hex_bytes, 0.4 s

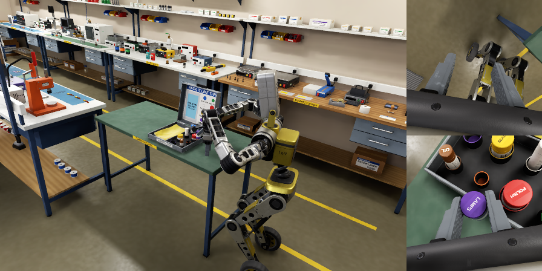R 12 907 1885, -68 73 -6, -9 0 100, 31. L 65 768 1370, 0 100 0, 17 0 98, 51. Base. Camera 1019, 2 44 90, 100 -5 0

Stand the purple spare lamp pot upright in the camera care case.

B6086BB317E580E80CCD48008008008008008008A7800800800
